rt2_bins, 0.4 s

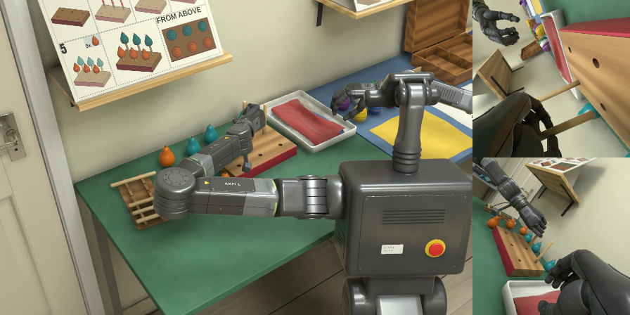R 542 55 127, 6 49 -87, 10 86 50, 26, tips 15 26 125, 21 67 126, 4 68 125, -12 68 122, -27 69 109. L 530 368 128, 87 41 -29, -43 90 -2, 2, tips 17 -34 106, 19 -56 108, 6 -45 64, -10 -41 58, -22 -41 52. Base. Camera -870 431 1083, 78 -2 -62, -3 -100 0

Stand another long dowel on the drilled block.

0 128 128 128 128 128 128 184 128 128 128 128 128 128 128 128 128 128 128 128 128 128 128 129 127 119 125 127 128 255 128 128 128 128 128 128 128 128 128 128 128 128 128 128 128 128 128 128
